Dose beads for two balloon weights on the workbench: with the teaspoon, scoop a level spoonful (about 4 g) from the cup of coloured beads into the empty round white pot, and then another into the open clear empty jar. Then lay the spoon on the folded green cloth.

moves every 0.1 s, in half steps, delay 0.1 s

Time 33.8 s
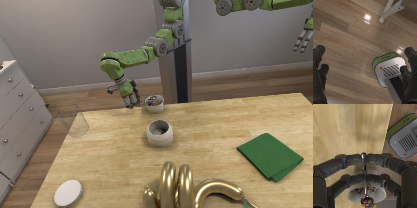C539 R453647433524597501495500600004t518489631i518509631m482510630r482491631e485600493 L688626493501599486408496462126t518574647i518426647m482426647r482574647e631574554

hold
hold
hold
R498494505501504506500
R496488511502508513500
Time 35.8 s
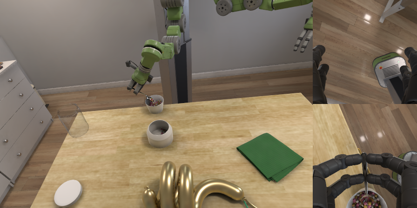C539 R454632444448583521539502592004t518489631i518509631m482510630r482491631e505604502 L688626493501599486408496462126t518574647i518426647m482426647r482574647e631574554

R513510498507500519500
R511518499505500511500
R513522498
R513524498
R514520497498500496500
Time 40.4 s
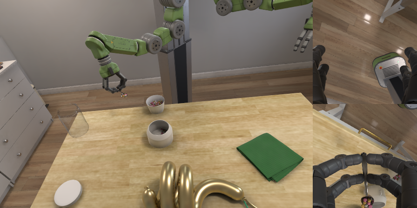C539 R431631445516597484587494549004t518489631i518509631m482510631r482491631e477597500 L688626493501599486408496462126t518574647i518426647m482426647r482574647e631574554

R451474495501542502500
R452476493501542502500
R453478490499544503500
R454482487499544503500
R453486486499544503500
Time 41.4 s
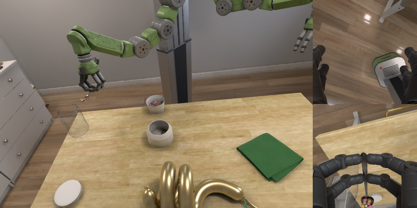C539 R405622437498598479597497474004t518489631i518509631m482510630r482491631e462596491 L688626493501599486408496462126t518574647i518426647m482426647r482574647e631574554

R455500473498540505500
R462502477498534505500
R468502480497528504500
R476502487497520504500
R484502490499514503500
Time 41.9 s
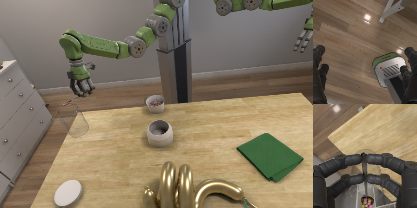C539 R394623430488597481583499445004t518489631i518509631m482509630r482491631e457593486 L688626493501599486408496462126t518574647i518426647m482426647r482574647e631574554

R491500496499508503500
Re505472502
hold
hold
hold
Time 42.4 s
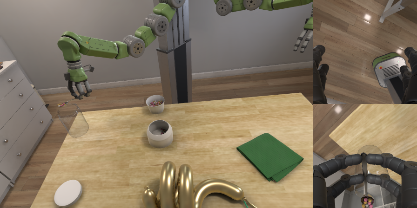C539 R392624428486597481579500439004t518489631i518509631m482509630r482491631e457591485 L688626493501599486408496462126t518574647i518426647m482426647r482574647e631574554

R499498503503500505500
R499498503508500512500
R501496502517500521500
R503496501526500530500
R503496501529502537500
R501494502532502542500
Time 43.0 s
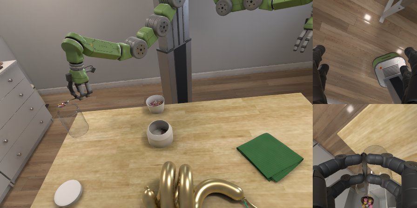C539 R391623429473596492578517440005t518489631i518509631m482509630r482491631e461593482 L688626493501599486408496462126t518574647i518426647m482426647r482574647e631574554

R500496504535502543500
R498496505535502543500
R498496505535502543500
R499494503533500544500
R501494502533502544500
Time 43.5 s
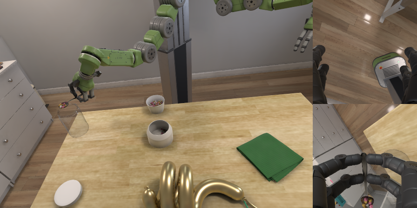C539 R390622430437575521560564453005t518489631i518509631m482509630r482491631e474599475 L688626493501599486408496462126t518574647i518426647m482426647r482574647e631574554

R500496504533502544500
R500494504533502544500
R502496504532502542500
R501494502531502540500
R501496502527502536500
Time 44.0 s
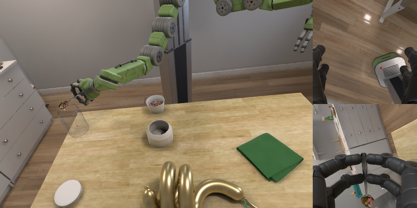C539 R389620430417542538533590473005t518489631i518509631m482509630r482491631e480602473 L688626493501599486408496462126t518574647i518426647m482426647r482574647e631574554

R501496502521502528500
R500498504513500518500
R500496504
hold
Ri500495497r500507495
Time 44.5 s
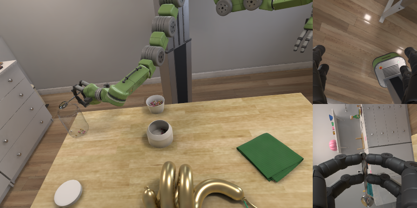C539 R389619430411517543513598488005t518489631i518509631m482509630r482491631e482602471 L688626493501599486408496462126t518574647i518426647m482426647r482574647e631574554

hold
hold
hold
R512496496497502499500
R529494486495502494500
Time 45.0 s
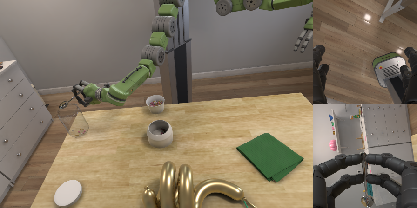C539 R389619430411517543513598488005t518489631i518509631m482509630r482491631e482602471 L688626493501599486408496462126t518574647i518426647m482426647r482574647e631574554

R552490470490504489500
R573490457488506484500
R591488446483508479500
R606488439481508476500
R614490437479508475500
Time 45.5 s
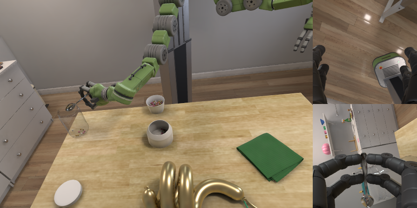C539 R404618421416530545522595479005t518489631i518509631m482509630r482491631e486597465 L688626493501599486408496462126t518574647i518426647m482426647r482574647e631574554

R615494439479508475500
R616494442479508475500
R615496445479508475500
R619498447479508475500
R618500450477510476500
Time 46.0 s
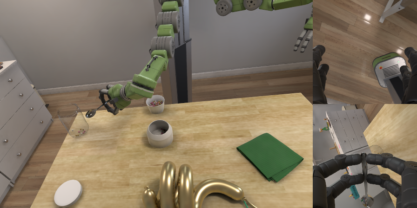C539 R433618404427555542540583460005t518489631i518509631m482509630r482491631e496584454 L688626493501599486408496462126t518574647i518426647m482426647r482574647e631574554

R620502454477508476500
R621504456477508476500
R623506459477508476500
R624506461477508476500
R624510465478508478500
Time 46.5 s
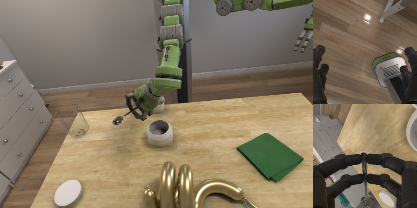C539 R468620390445577533552562441005t518489631i518509631m482509630r482491631e509569446 L688626493501599486408496462126t518574647i518426647m482426647r482574647e631574554

R624512467476508478500
R623514470476508478500
R624516472475506477500
R623516474473506478500
R623520477474508479500
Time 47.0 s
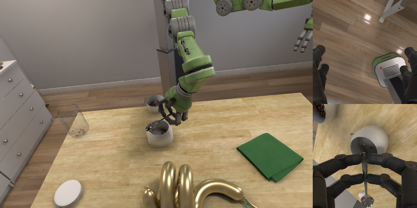C539 R498624380461590521557541429005t518489631i518509631m482509630r482491631e518566445 L688626493501599486408496462126t518574647i518426647m482426647r482574647e631574554

R624522481474508479500
R625522482474506479500
R627526486474506479500
R625526487472506480500
R623530490473508482500
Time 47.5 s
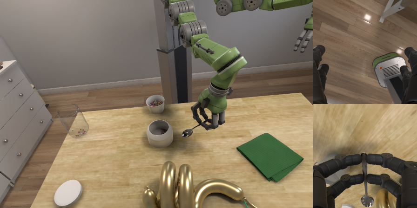C539 R534631373479598500556512418005t518489631i518509631m482509630r482491631e531575450 L688626493501599486408496462126t518574647i518426647m482426647r482574647e631574554

R622532493473508482500
R623534495472506480500
R623536497471506481500i500496498m500495497
R618536499471506483500
R613540502474506484500
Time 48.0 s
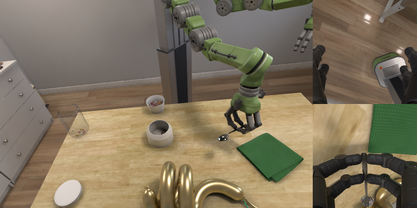C539 R563639370493598481552487415005t518489631i518509631m482509630r482491631e540582455 L688626493501599486408496462126t518574647i518426647m482426647r482574647e631574554

R596542504478504487500
R578540504481504489500
R547536504485502492500
R523532502
R506526504
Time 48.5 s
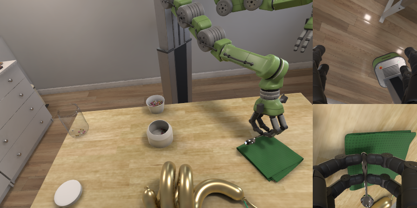C539 R586649370501594465546468417004t518489631i518509631m482510630r482491631e549585461 L688626493501599486408496462126t518574647i518426647m482426647r482574647e631574554

R501514502
R496512504
R496504504497500499500
hold
hold
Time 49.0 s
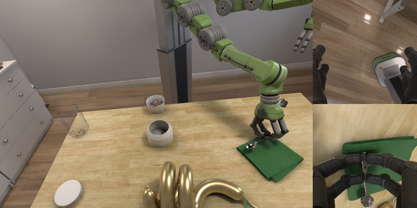C539 R587654369502593463545466418004t518490630i518509631m482510630r482491630e550584460 L688626493501599486408496462126t518574647i518426647m482426647r482574647e631574554

hold
R498502505
R500502504
R503504505
R505508506
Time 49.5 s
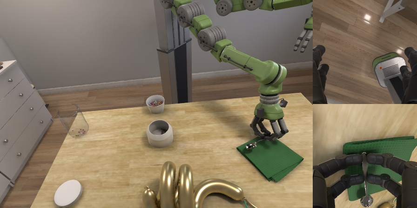C539 R587654370502593463545466418004t518490630i518510631m482510631r482491630e550584460 L688626493501599486408496462126t518574647i518426647m482426647r482574647e631574554

R507508505
R504510504t500501501i500494497m500493496r500506498
hold
hold
hold
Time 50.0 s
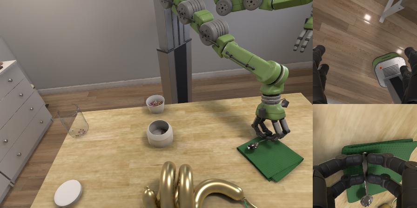C539 R589654369502593463546466418004t518491629i518510631m482510631r482492630e551577458 L688626493501599486408496462126t518574647i518426647m482426647r482574647e631574554

R498504505i500497498m500496497r500503498
R498500505t500500499i500499500m500501500r500500499
R498500505t500499500i500501500r500499500
R498498505t500498500i500502500m500503501r500498500
Rt500496501i500503500m500504501r500497501
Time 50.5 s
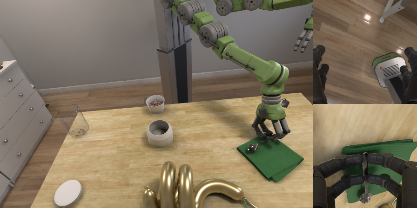C539 R589654369502593463545466418004t518491628i518510632m482510631r482492630e551580459 L688626493501599486408496462126t518574647i518426647m482426647r482574647e631574554

R496494506t500496501i500504500m500504500r500496500
R496488506500500500500t500489502i500509500m500508500r500490500
R496482506t500482503i500513499m500513499r500485500
R495470512497500499500t500480501i500516499m500516499r500482500
R491458518492500497500t500486503i500515502m500515502r500484503
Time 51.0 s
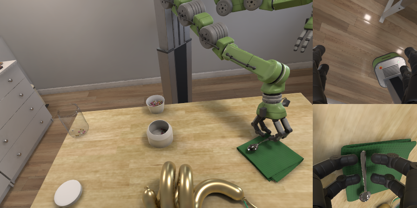C539 R589653369502593463545466417024t518479630i518519631m482519631r482482630e551581460 L688626493501599486408496462126t518574647i518426647m482426647r482574647e631574554

R485448532486500494500
R478438546479500490500t500498502
R473436558474500488500
R470434562471500487500
R471436559471500487500
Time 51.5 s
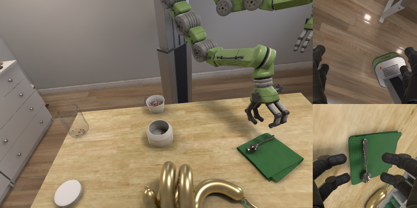C539 R585640377508587451543452423053t518465633i518534633m482533633r482467633e544605474 L688626493501599486408496462126t518574647i518426647m482426647r482574647e631574554

R474440555474500488500
R480454541479500490500
R487470529486500494500
R495484513
hold
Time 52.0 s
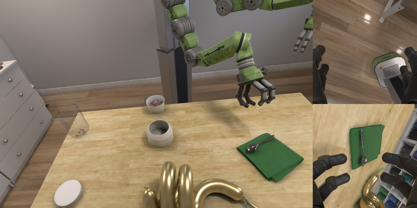C539 R580627389516574435538434435053t518466633i518534633m482533633r482466633e536619488 L688626493501599486408496462126t518574647i518426647m482426647r482574647e631574554

hold
hold
hold
hold
R497498504
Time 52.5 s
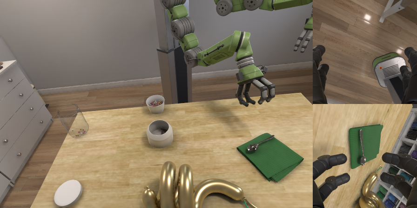C539 R580626389516573434538434435053t518466633i518534633m482533633r482466633e536619488 L688626493501599486408496462126t518574647i518426647m482426647r482574647e631574554

hold
hold
hold
hold
hold
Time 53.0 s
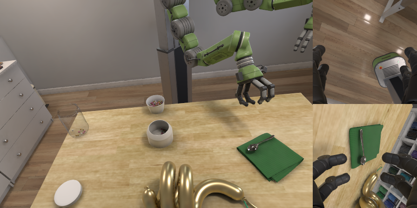C539 R580626389516573434538434435053t518466633i518534633m482533633r482466633e536619488 L688626493501599486408496462126t518574647i518426647m482426647r482574647e631574554

done
